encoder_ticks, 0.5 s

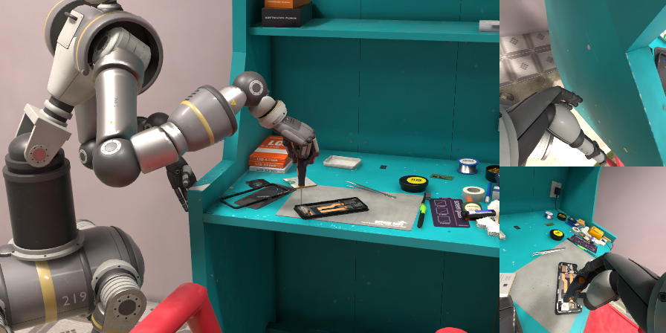R joints -5 53 54 128 55 -76 50, 516 -485 872, 17 20 -97, 78 -63 0, 13, tips 12 25 104, 21 52 106, 5 50 105, -9 37 47, -18 35 43. L joints 33 -1 -69 120 0 -85 132, 356 -233 727, -15 -90 -41, -48 -30 83, 81, tips 13 10 103, 18 -89 104, 3 -89 105, -11 -90 102, -24 -88 86. Torso joints 112. Camera -230 -1834 1407, 39 86 -34, 90 -43 -3
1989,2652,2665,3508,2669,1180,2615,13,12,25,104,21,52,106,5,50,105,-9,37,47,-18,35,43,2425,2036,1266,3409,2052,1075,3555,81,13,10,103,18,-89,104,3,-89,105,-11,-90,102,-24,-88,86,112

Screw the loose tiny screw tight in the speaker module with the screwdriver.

2053,2706,2539,3579,2455,965,3041,0,17,35,101,18,43,102,5,49,105,-9,37,46,-18,35,43,2426,2035,1265,3409,2052,1074,3555,81,13,10,103,18,-89,104,3,-89,105,-11,-90,102,-24,-88,86,112
